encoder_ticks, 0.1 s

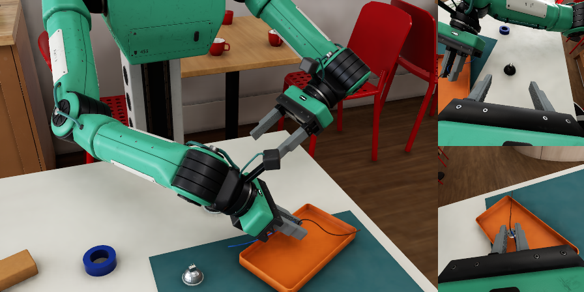R joints 60 7 -39 49 -100 69 -59, 807 10 894, 17 77 -62, 98 -22 0, 16. L joints 50 26 -40 92 -90 74 -43, 642 37 969, 5 -82 -56, -100 -6 0, 75. Torso joints 607. Camera 1302 -341 1415, -79 33 -52, 38 92 0
2735,2129,1599,2607,916,2829,1376,16,2613,2348,1599,3098,1019,2887,1558,75,607

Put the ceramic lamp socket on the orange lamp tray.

2727,2129,1598,2605,915,2817,1370,0,2613,2348,1598,3097,1019,2887,1557,75,607
